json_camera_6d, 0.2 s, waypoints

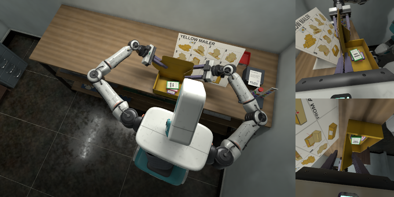R 266 -169 1196, -76 -3 65, -29 91 -31, 60. L 121 -216 1216, 80 42 43, -30 90 -31, 3. Base. Camera 2035, -4 -33 -94
{"right": {"position": [0.266, -0.169, 1.196], "rotation": [0.581, 0.424, 0.695, -0.293, 0.905, -0.307], "gripper": 0.060}, "left": {"position": [0.121, -0.216, 1.216], "rotation": [0.515, -0.120, -0.849, -0.301, 0.902, -0.310], "gripper": 0.003}, "base": [0.000, 0.000, 0.000]}

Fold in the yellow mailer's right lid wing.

{"right": {"position": [0.263, -0.171, 1.196], "rotation": [0.578, 0.426, 0.696, -0.299, 0.904, -0.305], "gripper": 0.020}, "left": {"position": [0.122, -0.215, 1.216], "rotation": [0.517, -0.116, -0.848, -0.302, 0.903, -0.307], "gripper": 0.000}, "base": [0.000, 0.000, 0.000]}
